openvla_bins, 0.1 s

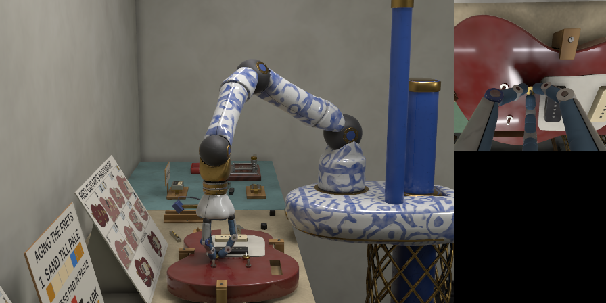R -28 245 1563, 0 98 18, 51 -15 85, 11, tips 0 -13 146, 12 7 146, -12 7 146. Base. Camera 600, -1 -98 -19

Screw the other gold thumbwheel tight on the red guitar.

128 128 128 129 168 135 0 128 128 128 128 128 128 128 128 128 128 128 128
